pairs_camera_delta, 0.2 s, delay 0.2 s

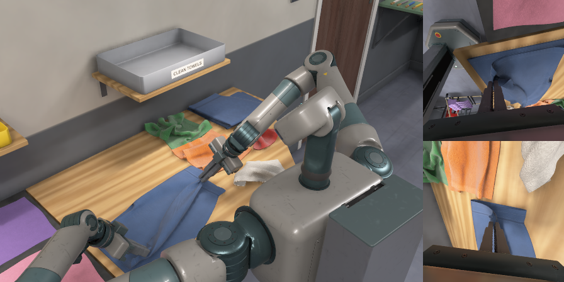R -28 132 1514, -54 59 60, 53 79 -31, 5. L -199 319 1210, 47 43 77, -67 -40 63, 4. Base. Camera 1015, 0 -83 -56

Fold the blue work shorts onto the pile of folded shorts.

R: position x=+10 y=+21 z=+3 rotation rx=-0.1 ry=+0.9 rz=-2.9 grip=+1 | L: position x=+20 y=+39 z=+5 rotation rx=-0.1 ry=+0.0 rz=+0.0 grip=+2 | base forward=+0 left=+0 turn_left=+0.0
